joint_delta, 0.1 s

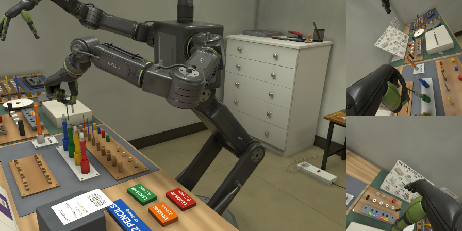R joints 106 37 -72 74 -107 90 -146, 606 -232 356, 0 0 -100, 100 0 0, 96, tips 15 -12 123, 21 106 124, 4 106 125, -13 107 122, -28 104 102. L joints 77 49 -65 102 86 -64 -1, 518 136 181, 5 -7 -100, -62 78 -9, 0, tips 18 -36 107, 19 -51 108, 7 -44 70, -10 -41 62, -21 -40 56. Torso joints 377. Base. Camera 629 1128 505, -41 -84 -36, -90 44 0

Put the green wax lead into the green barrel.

L466508495507480535492500t500498499i501501499m500500500r500500500l500500500 B500500500
